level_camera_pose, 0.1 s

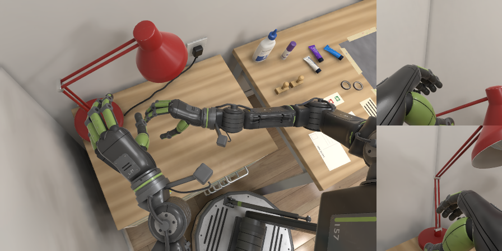R -18 719 262, -76 59 -28, -64 -59 49, 58, tips 15 10 125, 21 83 125, 4 83 125, -12 84 122, -27 83 111. L -77 475 206, -15 39 91, 73 66 -16, 58, tips 15 -10 125, 21 -83 125, 4 -83 125, -12 -84 122, -27 -86 109. Camera 1646, 10 93 35, 99 -11 0
R496680315424559472436441549058t500500500i500500500m500500500r500500500l500500500 L481619302485539591573566484058t500500500i500500500m500500500r500500500l500500500

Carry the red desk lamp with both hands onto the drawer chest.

R482681323423559476443453567058i500501500r500499500l499503498 L477621310485545588569568476058i500499500
